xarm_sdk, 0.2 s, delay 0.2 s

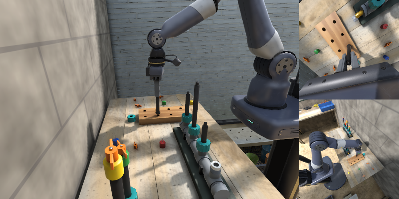R 539 -38 142, 0 0 -100, 25 97 0, 14. Base. Camera 628 636 401, -7 -92 -39, -99 10 -4
arm.set_servo_cartesian([538.6, -38.1, 141.8, -179.9, 0.1, 165.6])
arm.set_gripper_position(108)
base.move(0.0, 0.0, 0.0)

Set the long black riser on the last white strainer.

arm.set_servo_cartesian([544.3, 14.4, 211.5, -180.0, 0.1, 165.6])
arm.set_gripper_position(59)
